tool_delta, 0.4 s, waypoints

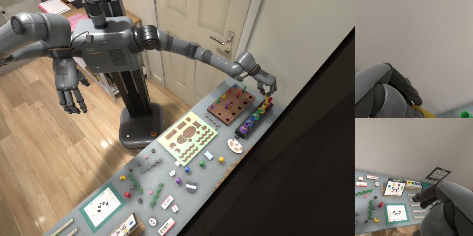R -344 505 409, 0 100 0, 8 0 -100, 96, tips 17 -13 122, 29 106 123, 6 107 125, -18 107 121. L 450 777 627, 32 94 -16, -82 35 44, 5, tips 17 -35 124, 24 -57 125, 6 -57 125, -13 -40 62. Base. Camera 967, -2 85 53, 100 3 0

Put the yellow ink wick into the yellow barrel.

R500500500t500500500 L501502509496499501495t501494498i500502500m500502499r500500501 B500500500
